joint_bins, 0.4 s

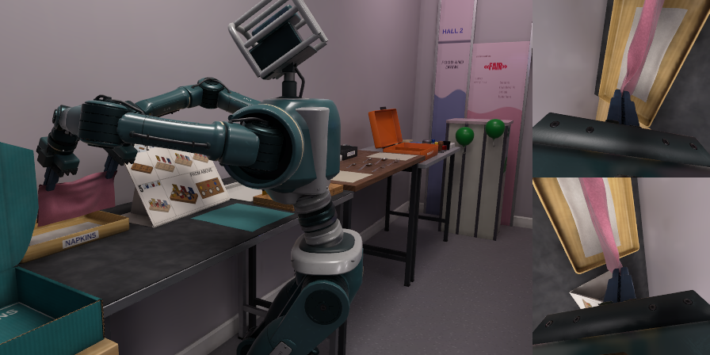R joints 111 10 -111 82 -99 77 2, 582 -44 1011, 49 -18 -85, 81 -27 52, 2. L joints 102 32 -101 79 -94 59 121, 645 134 1009, 50 -19 -85, -80 28 -53, 2. Torso joints 365. Base. Camera -184 1163 1263, 22 -96 -19, -97 -23 0

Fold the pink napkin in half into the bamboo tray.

117 115 126 88 123 118 106 0 117 108 135 80 136 120 98 9 128 128 128 128
